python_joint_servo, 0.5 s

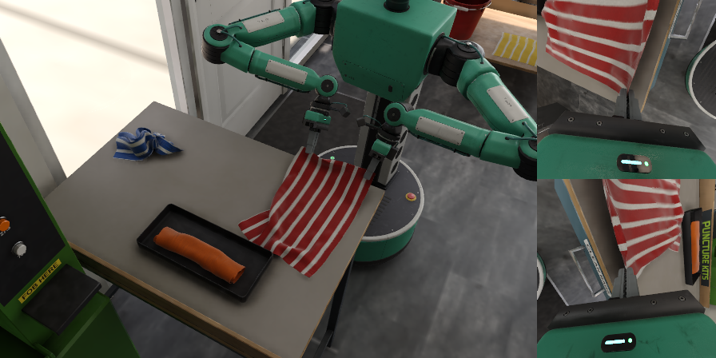R joints 92 27 -109 138 -144 85 26, 452 -37 859, 64 18 -74, 76 -1 65, 2. L joints 90 51 -102 144 -129 82 16, 439 169 863, 48 -7 -87, -87 -17 -47, 2. Torso joints 537. Base. Camera 1408 500 1941, -54 -39 -75, -59 80 0
right.servo_j([1.603, 0.470, -1.898, 2.417, -2.521, 1.484, 0.460])
right.gripper.move(0.002)
left.servo_j([1.575, 0.894, -1.776, 2.510, -2.248, 1.425, 0.274])
left.gripper.move(0.002)
torso.move(0.537)
base.move(0.000, 0.000, 0.000)

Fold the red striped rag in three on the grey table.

right.servo_j([1.762, 0.563, -1.753, 2.289, -2.174, 1.339, 0.208])
right.gripper.move(0.000)
left.servo_j([1.740, 0.869, -1.682, 2.385, -2.013, 1.415, 0.145])
left.gripper.move(0.000)
